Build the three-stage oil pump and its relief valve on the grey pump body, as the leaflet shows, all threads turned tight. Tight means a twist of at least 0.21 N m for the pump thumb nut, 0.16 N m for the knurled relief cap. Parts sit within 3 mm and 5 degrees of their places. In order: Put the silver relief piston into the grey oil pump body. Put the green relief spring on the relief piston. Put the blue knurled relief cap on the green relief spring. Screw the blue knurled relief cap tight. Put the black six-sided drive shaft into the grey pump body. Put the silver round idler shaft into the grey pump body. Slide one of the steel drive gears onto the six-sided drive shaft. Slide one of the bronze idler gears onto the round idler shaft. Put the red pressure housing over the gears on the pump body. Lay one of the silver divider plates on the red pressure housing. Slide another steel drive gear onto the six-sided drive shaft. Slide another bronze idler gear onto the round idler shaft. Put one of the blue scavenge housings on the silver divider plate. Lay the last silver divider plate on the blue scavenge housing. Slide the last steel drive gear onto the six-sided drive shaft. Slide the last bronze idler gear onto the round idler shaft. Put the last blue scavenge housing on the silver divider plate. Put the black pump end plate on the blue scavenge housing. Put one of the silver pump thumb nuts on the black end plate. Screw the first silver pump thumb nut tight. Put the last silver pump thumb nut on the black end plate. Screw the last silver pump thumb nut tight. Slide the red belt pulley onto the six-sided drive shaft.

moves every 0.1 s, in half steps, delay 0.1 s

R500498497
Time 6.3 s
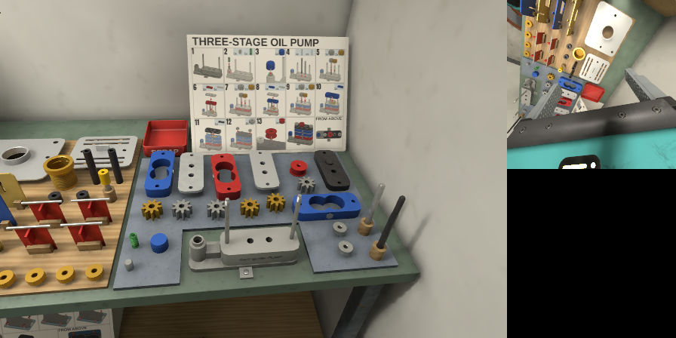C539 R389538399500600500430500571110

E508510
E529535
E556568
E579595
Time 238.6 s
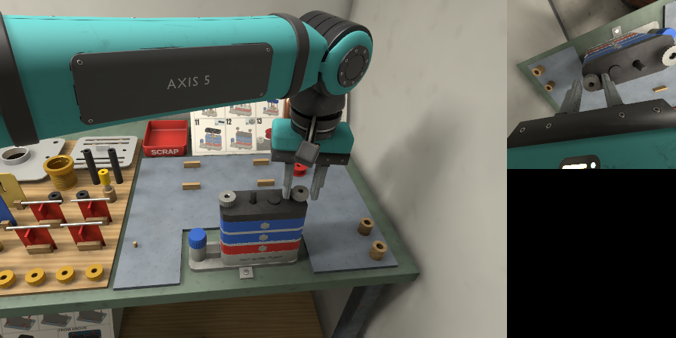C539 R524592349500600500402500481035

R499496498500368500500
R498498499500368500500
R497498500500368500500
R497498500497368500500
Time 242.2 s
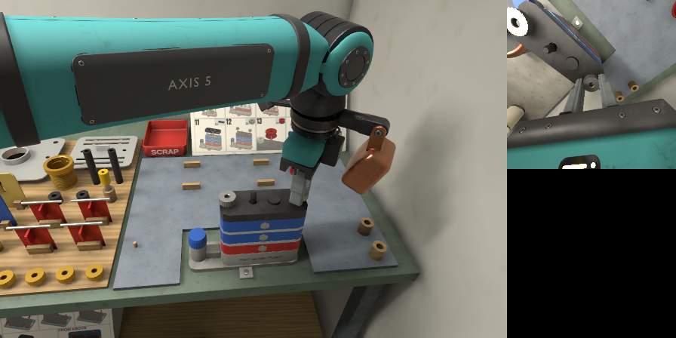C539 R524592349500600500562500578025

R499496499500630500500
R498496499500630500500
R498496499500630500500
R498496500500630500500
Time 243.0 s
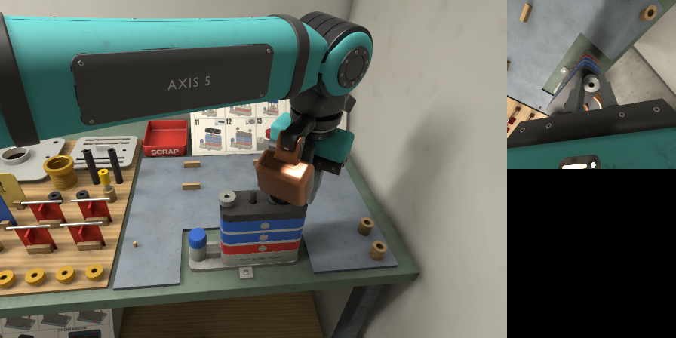C539 R524592349500600500579500439025

R497496500500452500500
R499496498500402500500
R499498498500374500500
R499498498500368500500
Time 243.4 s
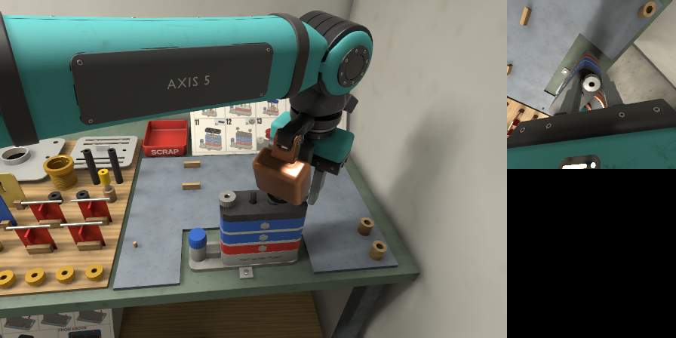C539 R524592348500600500597500475035

R498498501500368500500
R498498500500368498500
R498498500500368498500
R496496499501368498500
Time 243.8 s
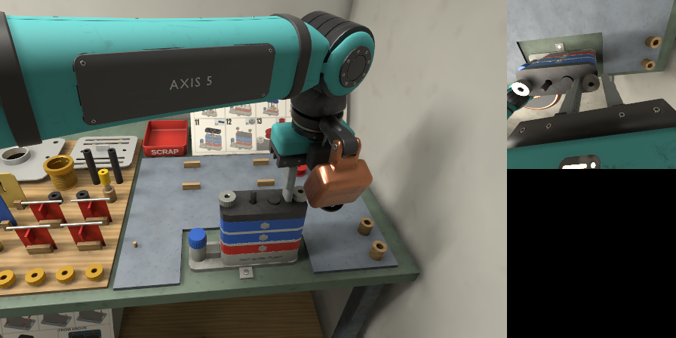C539 R525592349500600500584500554035

R498496499500368500500
R497498500500368500500
R497498499500368500500
R497498499500368500500
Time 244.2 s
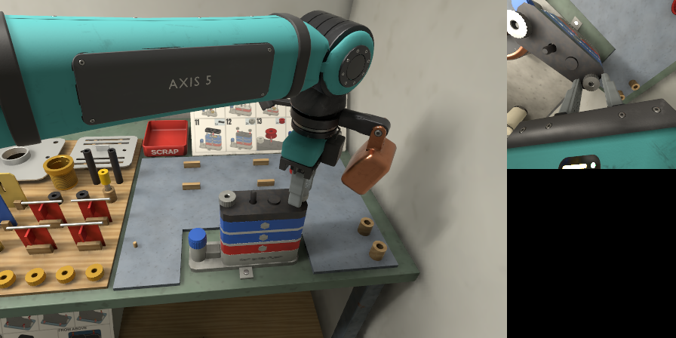C539 R524592349500600500518500598035

R498496498500368498500
R498498500500368498500
R498498500502368500500
R498498499502368501500
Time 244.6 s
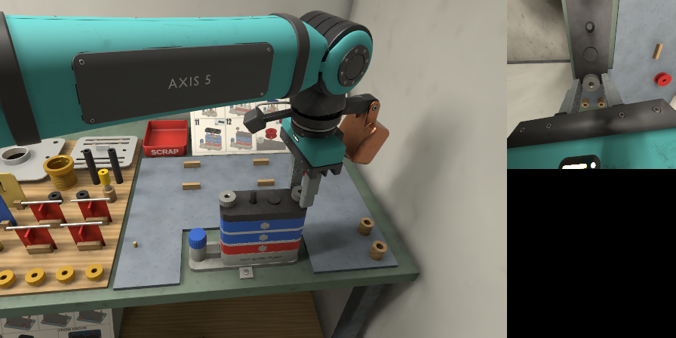C539 R524592349500600500449501586035

R498498499500368500500
R499498499500368500500
R497496499500370500500
R499498498500370500500
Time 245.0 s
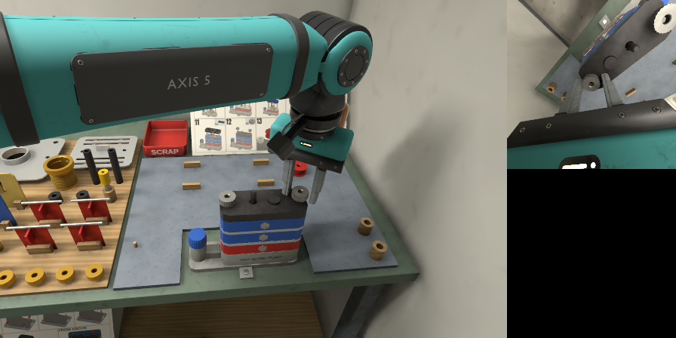C539 R524592349500600500401500512035

R498498498500368500500
R498498500500368500500
R498498499500368500500
R498498499500368500500
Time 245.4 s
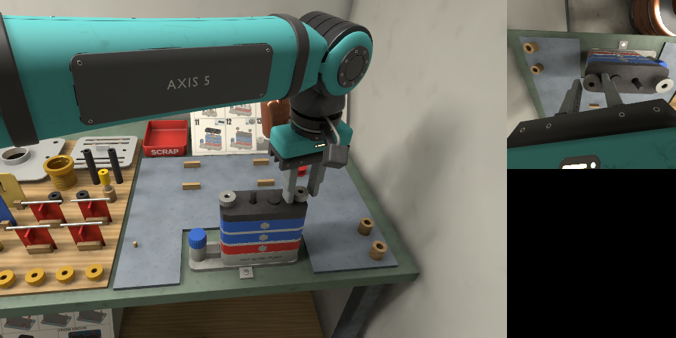C539 R524592349500600500417500444035

R498498499500368500500
R497496500500368500500
R497496499498368501500
R498498499498372501500
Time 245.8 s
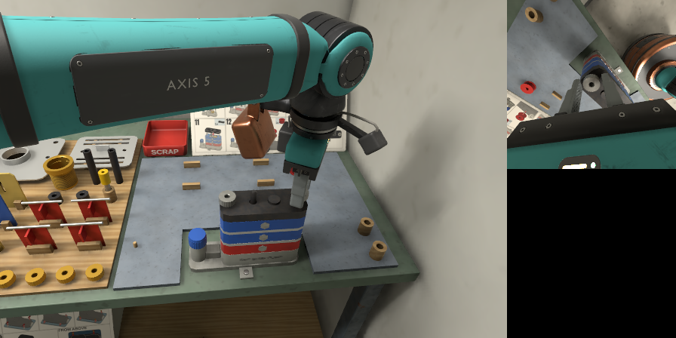C539 R524592349500600501485501401035

R498498500500406500500
R498498500500450500500
hold
hold
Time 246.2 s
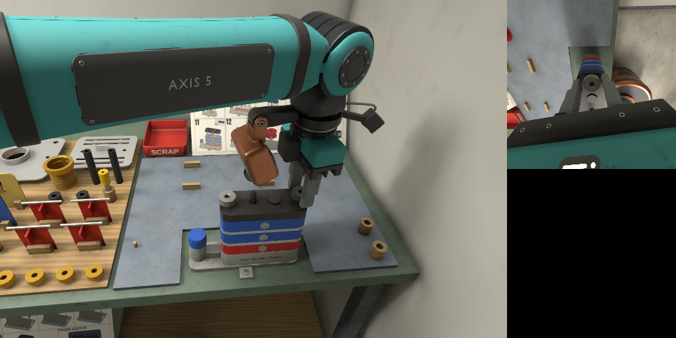C539 R524592348500600500536500407035

hold
R498498499500544500482
R498498499500590500500
R498498499501622498500
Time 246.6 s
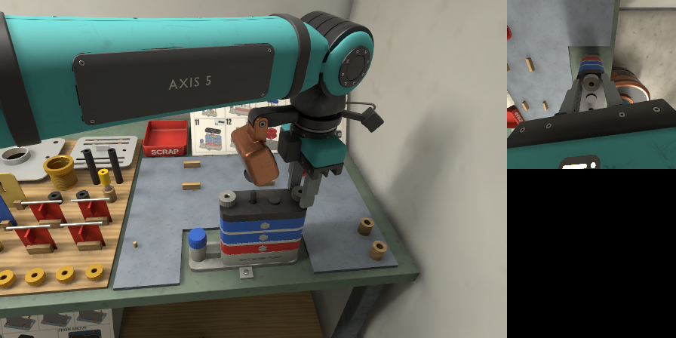C539 R524592348500600500523500403027

R498498500500630498500
R498498500500630500500
R498498501500632500500
R497496499500632500500
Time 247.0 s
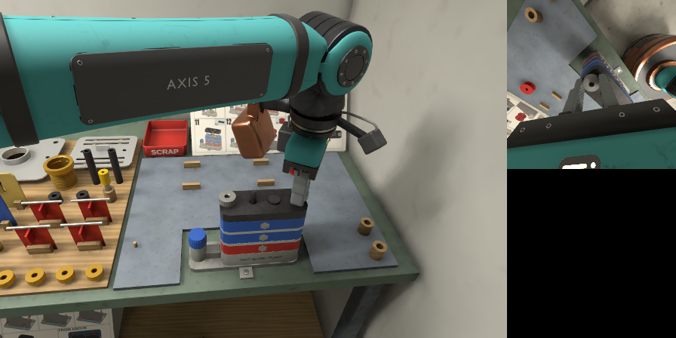C539 R524592348500600500447500415027

R499496498500630500500
R498496499500630500500
R498496499500630500500
R498496499501632498500
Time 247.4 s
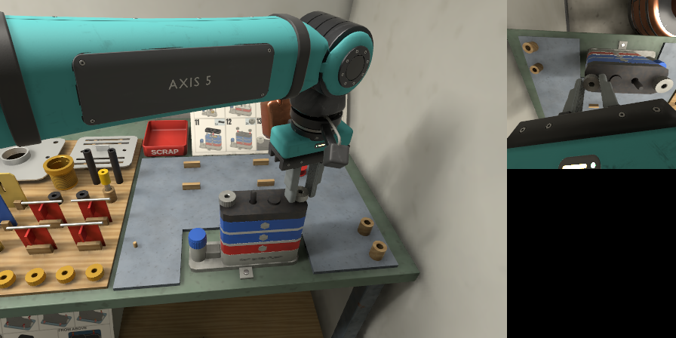C539 R524592348500600500400500491027

R498496500500630498500
R498496500500630500500
R498496501500630500500
R497496499500632500500
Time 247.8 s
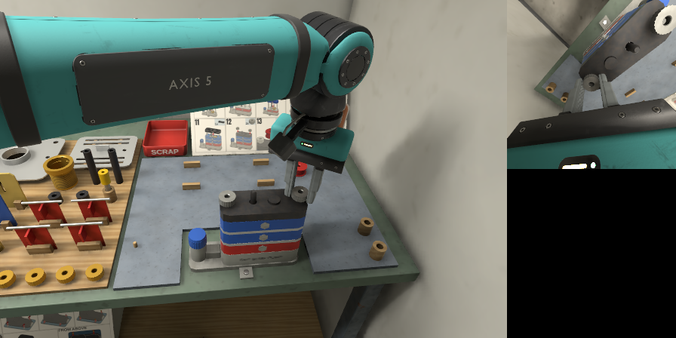C539 R524592348500600500425500566027

R499496498500632500500
R498496499500630500500
R498496499500630500500
R498496500500630498500
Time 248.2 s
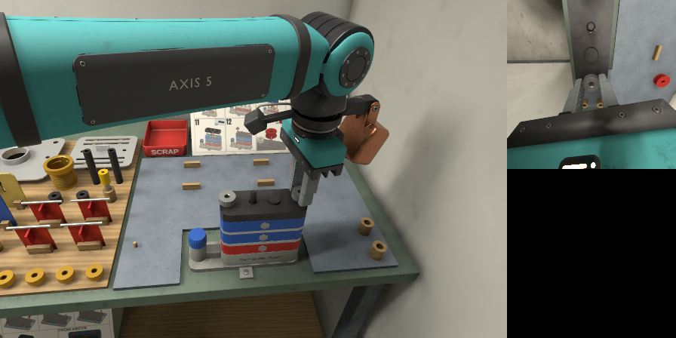C539 R524592348500600500496500600027

R498496500500632500500
R498496500500630500500
R498496501500630500500
R497496499500630500500
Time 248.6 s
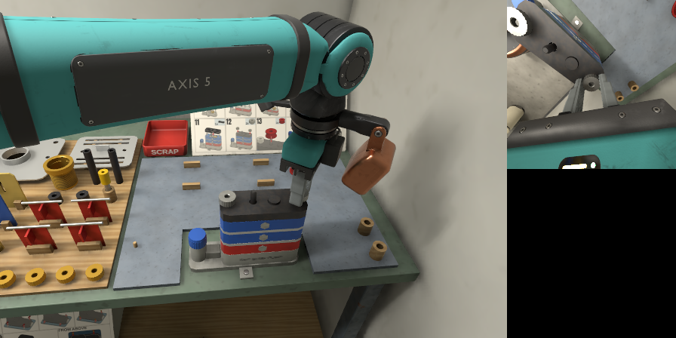C539 R524592348500600500569500572027

R497496500500632500500
R498496499500632500500
R498496499500630500500
R498496500500630500500
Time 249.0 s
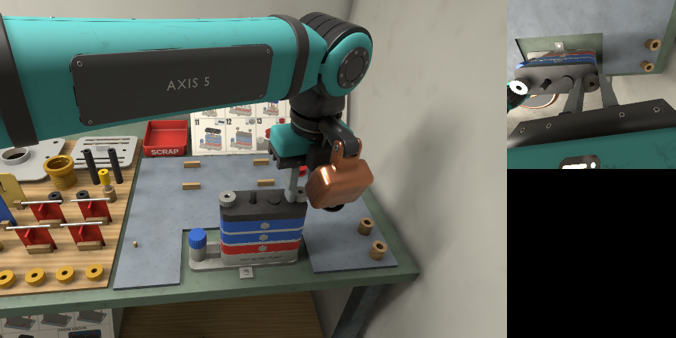C539 R524592348500600500600500509027

R498496500500630500500
R498496500500614500500
R498496501500576500500
R498496501500518500510
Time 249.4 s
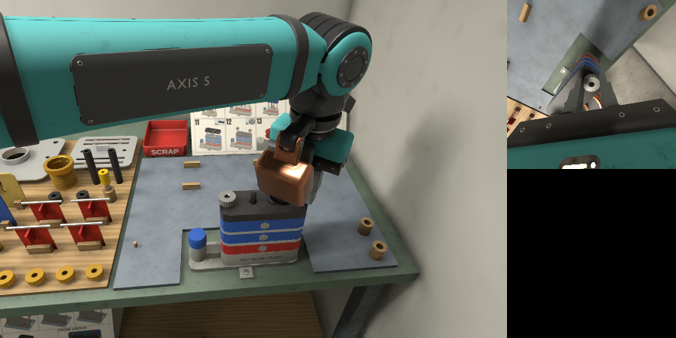C539 R524592348500600500579500439027

R497496500500452500508
R499496498500400500500
R499496498500374500500
R499496498500368500500
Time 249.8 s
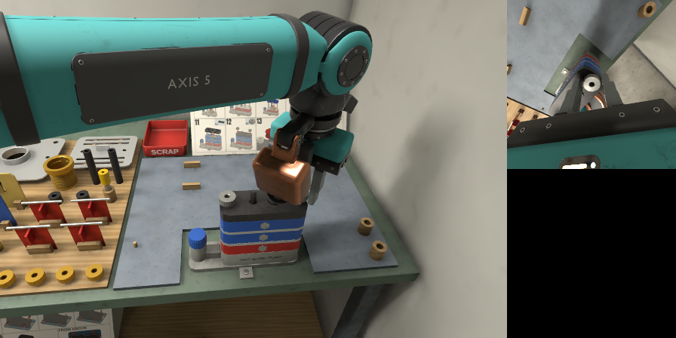C539 R524592348500600500597500475035

R498498500500368500500
R498498500500368500500
R498498500500368500500
R498498499500368500500
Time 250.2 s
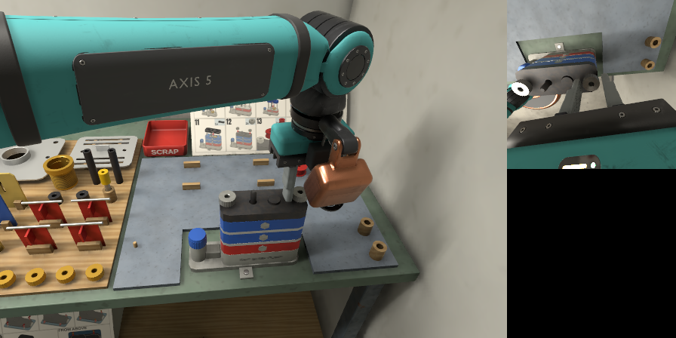C539 R525592349500600500584500554035

R498498499501368498500
R497498500501368499500
R497496499502368499500
R497496499500368500500
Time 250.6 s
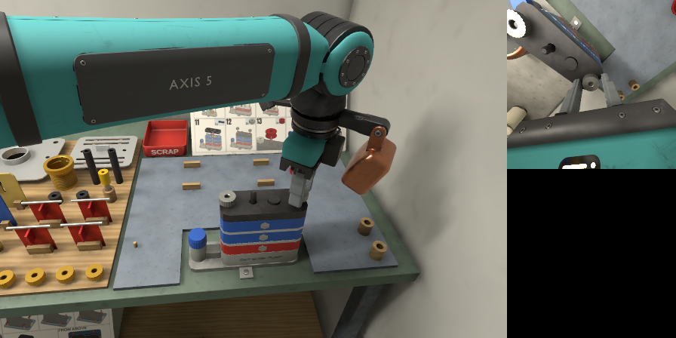C539 R525592349500600500528500596035

R498498498500370500500
R498498498500370500500
R498498500500368500500
R498496499500368500500
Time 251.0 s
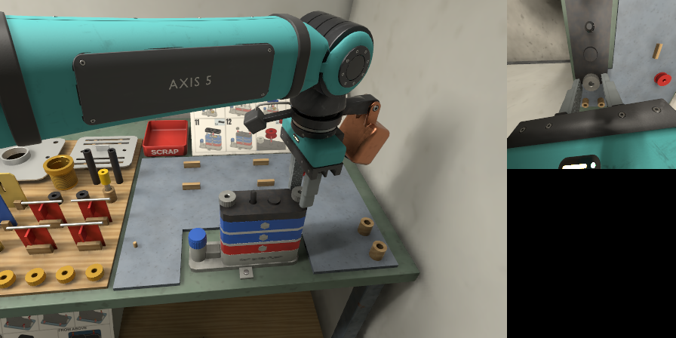C539 R524592349500600500450500586035

R498498499500368500500
R499498499500368500500
R497498499500368500500
R497496499500368500500
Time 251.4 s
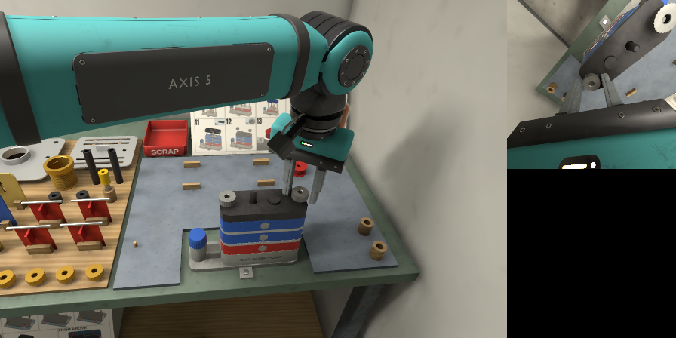C539 R525592349500600500402500522035

R498496498500368500500
R498498500500368500500
R498498499500368500500
R498498499499368502500
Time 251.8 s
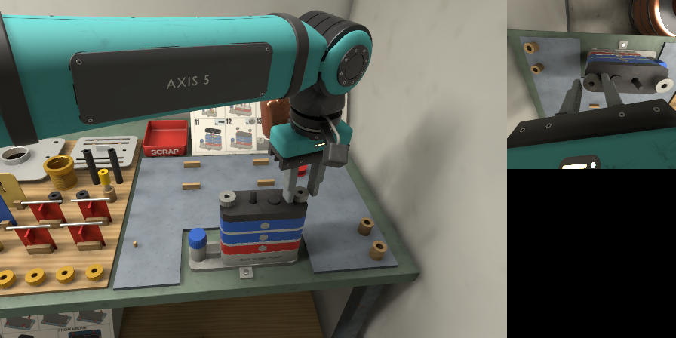C539 R524592349501600500424501436035

R498498499499368502500
R497498500500370500500
R498498501500370500500
R498496499500372500500
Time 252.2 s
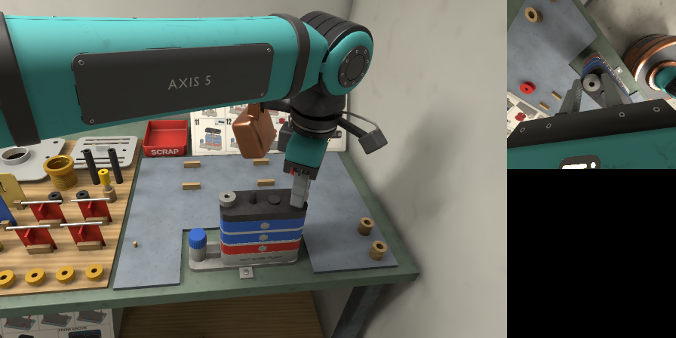C539 R524592349500600500484500401035

R498498500500404500500
R498498500500448500500
hold
hold
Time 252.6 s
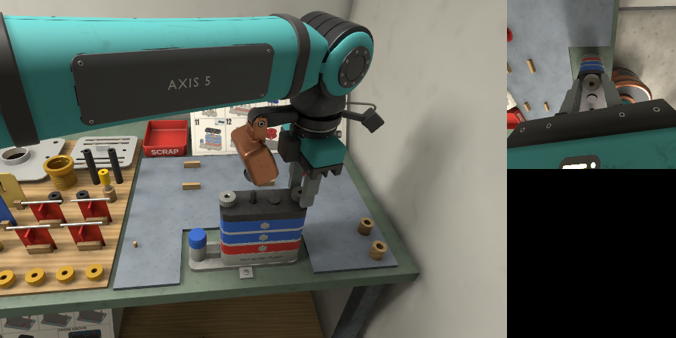C539 R524592349500600500536500407035

hold
R498498499500546500483
R498498499500590500500
R498498499500622500500
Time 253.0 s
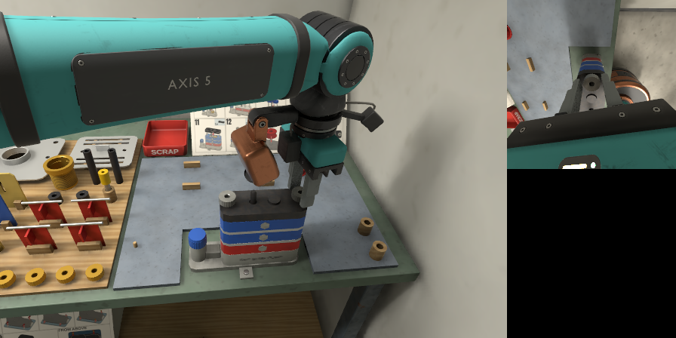C539 R524592348500600500514500401027

R498498500500630500500
R498498500500632500500
R498498501500632500500
R497496499500630500500
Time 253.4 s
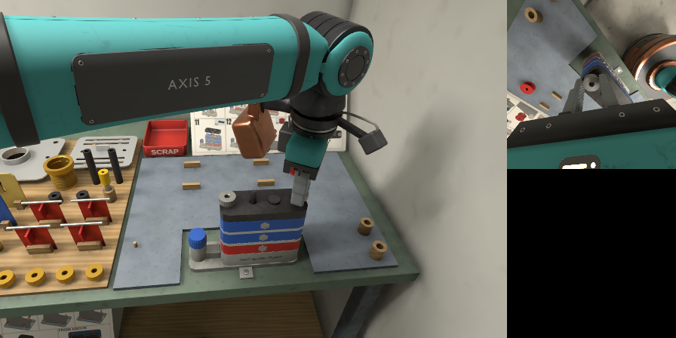C539 R524592348500600500446500416027

R497496500500630500500
R497496500500630500500
R497496501500632500500
R498496499500632500500
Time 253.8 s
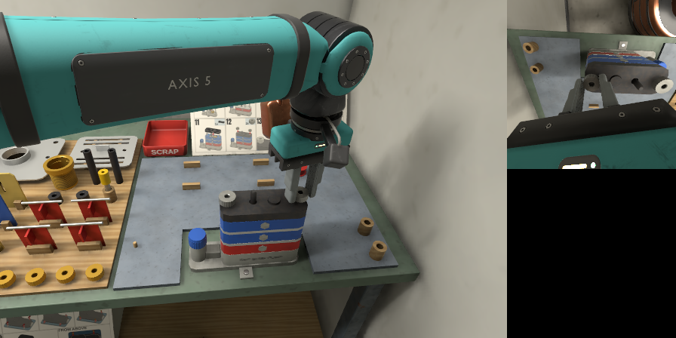C539 R524592348500600500402500481027

R498496500500630500500
R498496500502630500500
R498496501502630499500
R498496501502632499500
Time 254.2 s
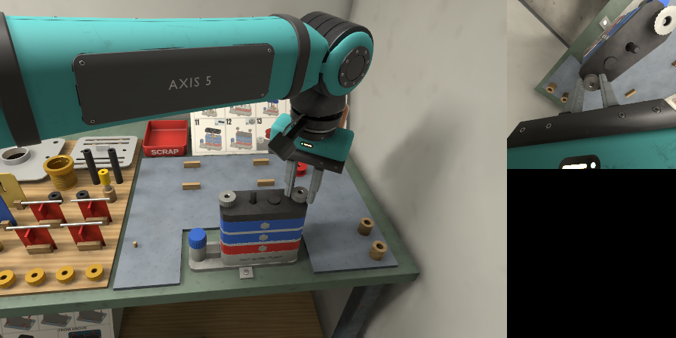C539 R524592348500600500418500558027

R498496501500630500500
R500496500500630500500
R500496500500630500500
R500496500500632498500
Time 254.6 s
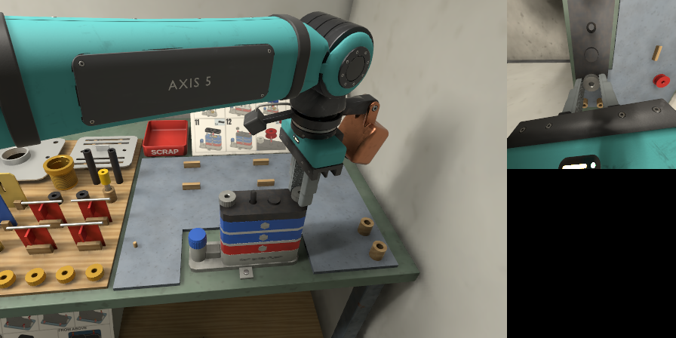C539 R524592348499600500485500599027

R498496500500632498500
R498496500500630498500
R500496500500630500500
R499496498500630500500
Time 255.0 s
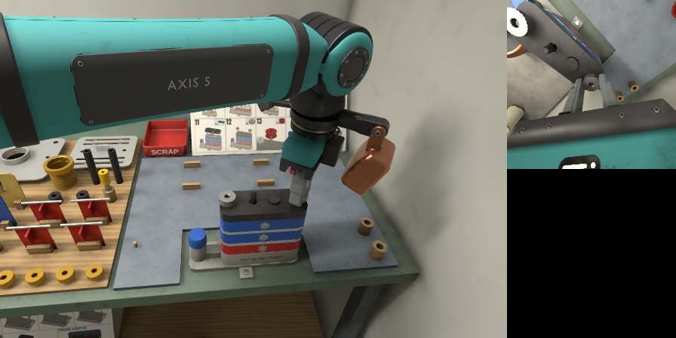C539 R524592349500600500562500579027

R499496499500632500500
R498496499500632500500
R498496499500630500500
R498496500500630500500
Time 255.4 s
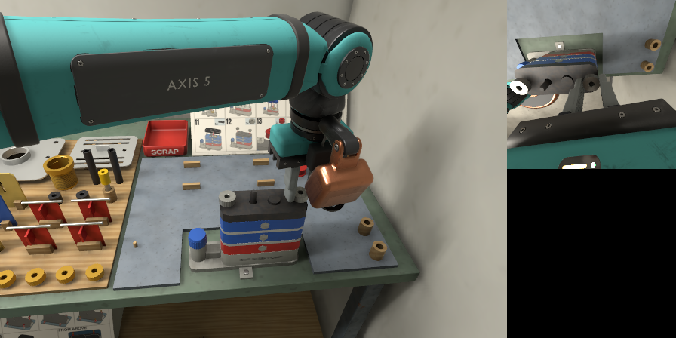C539 R524592349500600500600500509027

R498496500500630500500
R498496498500614500500
R497496499500576500500
R497496499500518500510
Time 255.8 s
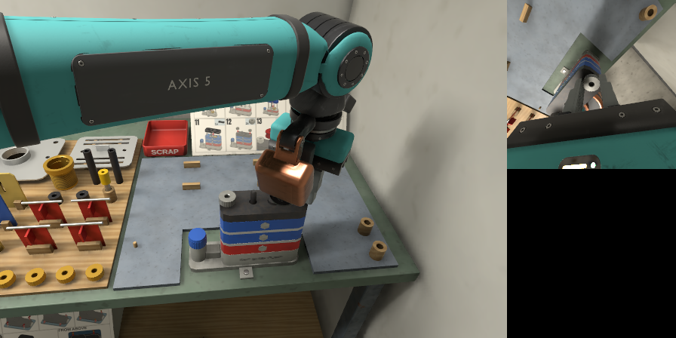C539 R524592349500600500576500435027

R499496498500452500508
R499496498500402500500
R499498498500376500500
R498498501500370500500
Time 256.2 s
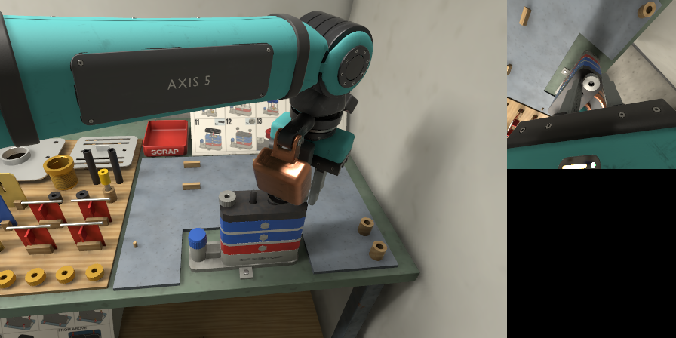C539 R525592348500600500597500475035

R498496501500368500500
R498496500500368500500
R498498500500368498500
R496498499501370498500
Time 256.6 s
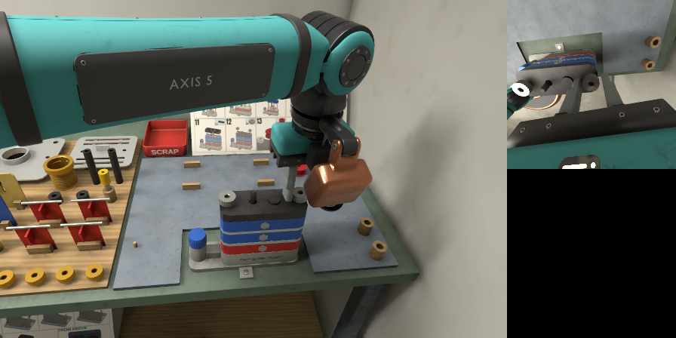C539 R525592349500600500590500544035

R497498498501370498500
R499496499500370500500
R499498498500370500500
R498498501500370500500
